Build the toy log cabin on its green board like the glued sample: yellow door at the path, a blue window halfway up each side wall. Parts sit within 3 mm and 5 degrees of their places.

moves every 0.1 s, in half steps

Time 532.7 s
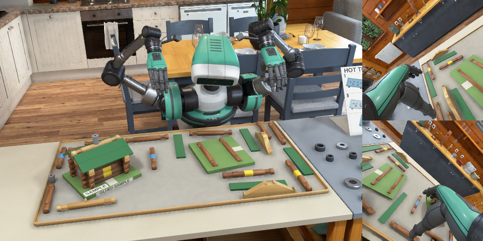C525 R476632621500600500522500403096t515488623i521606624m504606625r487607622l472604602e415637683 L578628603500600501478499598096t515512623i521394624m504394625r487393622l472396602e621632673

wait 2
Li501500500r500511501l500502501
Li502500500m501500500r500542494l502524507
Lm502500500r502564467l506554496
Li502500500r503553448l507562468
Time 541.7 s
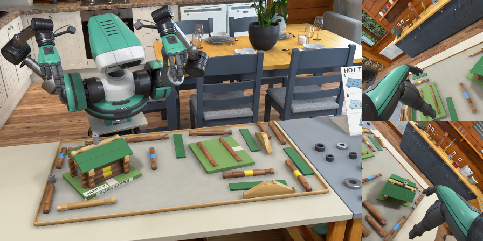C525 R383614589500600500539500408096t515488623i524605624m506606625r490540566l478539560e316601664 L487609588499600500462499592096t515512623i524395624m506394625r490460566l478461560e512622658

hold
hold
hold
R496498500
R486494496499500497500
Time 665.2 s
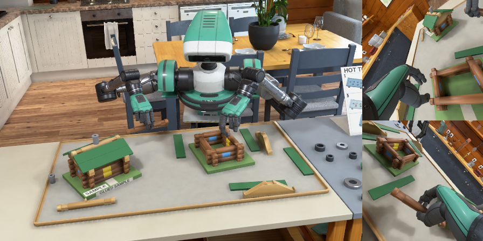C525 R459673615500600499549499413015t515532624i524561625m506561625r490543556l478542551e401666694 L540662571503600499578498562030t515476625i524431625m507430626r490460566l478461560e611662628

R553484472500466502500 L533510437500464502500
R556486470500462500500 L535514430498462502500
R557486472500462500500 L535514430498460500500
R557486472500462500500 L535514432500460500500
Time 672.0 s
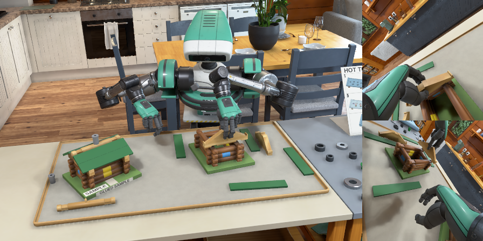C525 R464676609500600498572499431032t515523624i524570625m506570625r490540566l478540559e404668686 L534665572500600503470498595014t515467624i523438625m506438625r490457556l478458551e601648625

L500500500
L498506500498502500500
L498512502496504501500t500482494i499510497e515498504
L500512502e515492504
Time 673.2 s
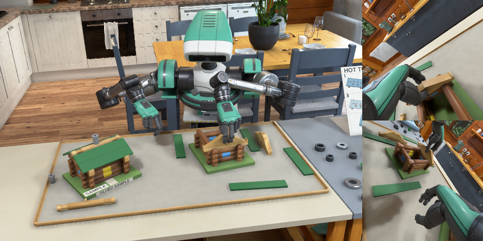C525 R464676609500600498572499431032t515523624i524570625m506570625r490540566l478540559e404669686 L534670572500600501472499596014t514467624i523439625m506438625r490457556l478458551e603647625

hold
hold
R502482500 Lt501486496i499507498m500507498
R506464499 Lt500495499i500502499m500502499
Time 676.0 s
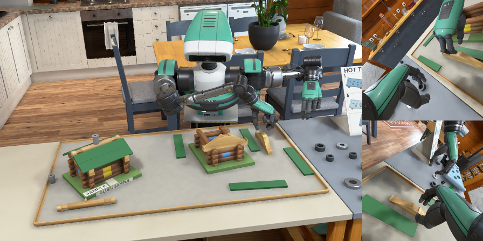C525 R578675607500600500599500513030t515525624i524570625m506570625r490540566l478540559e482655634 L623669617500600501525499597032t515477624i524430625m507430625r490460566l479461559e654654713

R508518499500498498500e498494500 L548528526502510498500
L528526514
L511516505
L502506502500500500500
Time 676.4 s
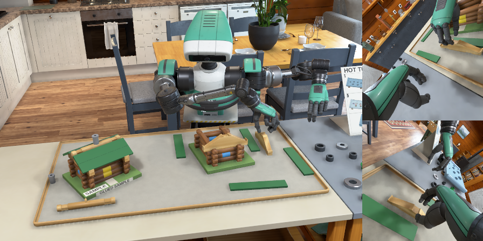C525 R579678607501600500599499514030t515525624i524570625m506570625r490540566l478540559e482654634 L630674621500600502530498595032t515477624i524430625m507430625r490460566l479461559e652655720

hold
hold
R501504504
R499510508e488498500
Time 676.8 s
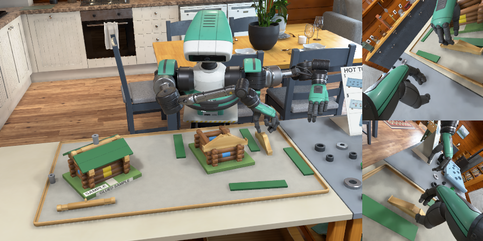C525 R579678608501600500599499513030t515525624i524570625m506570625r490540566l478540559e482654634 L630674621500600502530498595032t515477624i524430625m507430625r490460566l479461559e652655720

R499520506e482494501
R498528502500500498500e484492498
R500534500e486492498
R500532500t500503500i500498500m500498500e488490500
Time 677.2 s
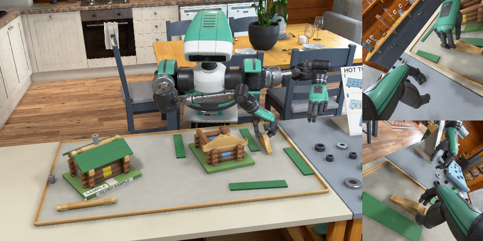C525 R579684608502600500599498513030t515525624i524569625m506569625r490540566l478540559e479652633 L630674621500600502530498595032t515477624i524430625m507430625r490460566l479461559e652656720

R500522500t500505500i500496500m500496500e490490501
R500510500i500496500e494490501
R498506500t500505500i500496500m501496500
Rt500504500i500496500m501496500
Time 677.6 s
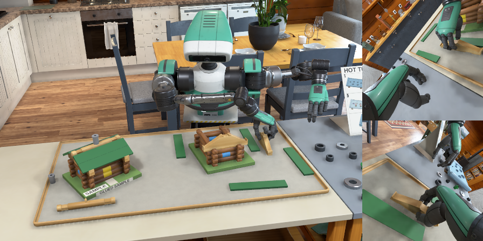C525 R579687608502600500599498513021t515529624i524565625m506566625r490540566l478540559e478651633 L630674621500600502530498595032t515477624i524430625m507430625r490460566l479461559e652656720

Rt500504500i500496500m500496500
Rt500505500i500496500m500496500
Rt500501499i500499500m499500500
R502498502t501508497i500497499m500498499r500501499l501500499
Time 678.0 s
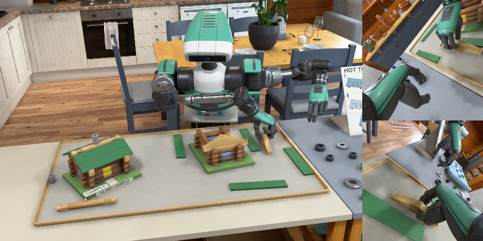C525 R579687608502600500599498513017t515531625i524562626m506563625r490540566l478540559e478651633 L630674621500600502530498595032t515477624i524430625m507430625r490460566l479461559e652656720

R502496502t501515495i499494498m500495498r500500497l501500497
R500488500t502519494i499492497m500492497
R498474500i498491497r500500497
R496458501500502500500m499491496r500500497l500500498
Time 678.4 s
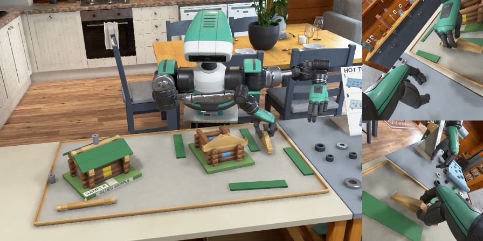C525 R579684608502600500599498513014t515533624i524563625m507563625r490540563l479540557e478650633 L630674621500600502530498595032t515477624i524430625m507430625r490460566l479461559e652656720

R486444500500510500500l500500498
R474432500500520500500r500500497l500501498
R460434500500530500500r500501497l501501498e450454507
R449440499500538500500
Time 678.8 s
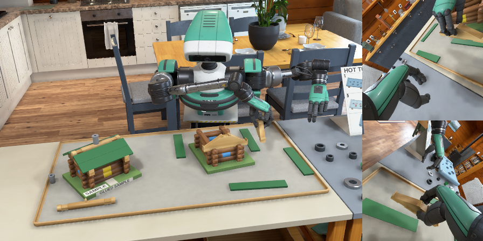C525 R573671608502600500600498497014t515533624i523563625m506562625r490540559l479541554e472643634 L630674621500600502530498595032t515477624i524430625m507430625r490460566l479461559e652656720

R445444500500540500500t501517494r500501497l500501498
R445448500500540500500
R445448498500540500500
R445454498500540502500r500501499l500500498
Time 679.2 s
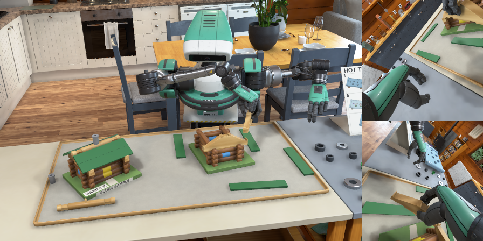C525 R561660607502600499595498468014t515533624i523563625m506562625r490541557l478541552e460634637 L630674621500600502530498595032t515477624i524430625m507430625r490460566l479461559e652655720

R445468500500540502500e455462523
R447482499500540500500e453468525
R447492497502540500500r499501499e455474525
R445496498502540500500
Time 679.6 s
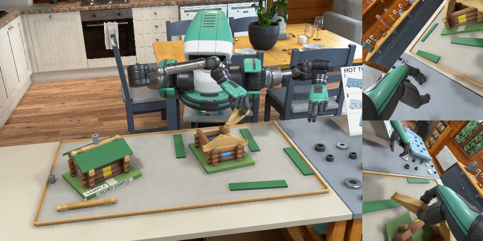C525 R550657607502600500582498443014t515533624i523563625m506562625r490542556l478541551e450628642 L630674621500600502530498595032t515477624i524430625m507430625r490460566l479461559e652655720

R445500498500540502500
R447502499500540500500
R447504499500540500500
R447504499500540502500
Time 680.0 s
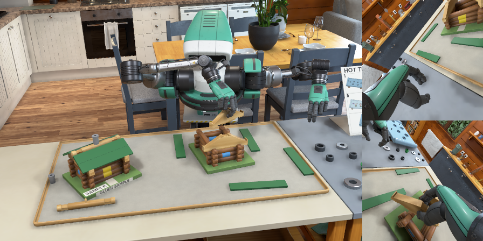C525 R539658607502600499562498421014t515533624i523563625m506562625r490542556l478541550e442625647 L630674621500600502530498595032t515477624i524430625m507430625r490460566l479461559e652656720

R447506497500540502500
R447510497500538500500e473486524
R451512499500534500500
R460514500500530502500
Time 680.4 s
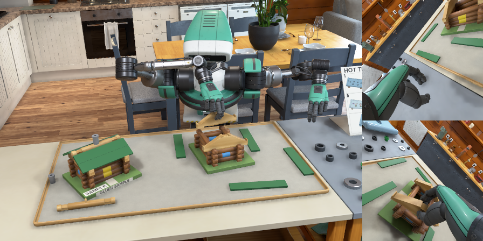C525 R529660606501600499542498409014t515533624i523563625m506562625r490542556l478541550e436623652 L630674621500600502530498595032t515477624i524430625m507430625r490460566l479461559e652655720

R472520500502522502500
R482524499500514500500
R490516499500508500500
R496506501
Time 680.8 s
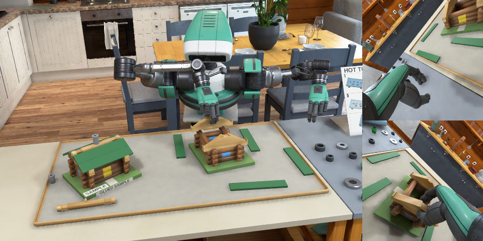C525 R525664606501600499530499405014t515533624i523563625m506562625r490542556l478541550e434623653 L630674621500600502530498595032t515477624i524430625m507430625r490460566l479461559e652656720

hold
hold
R500504502496498501500
R501510504494496499500
R499512504493496497500
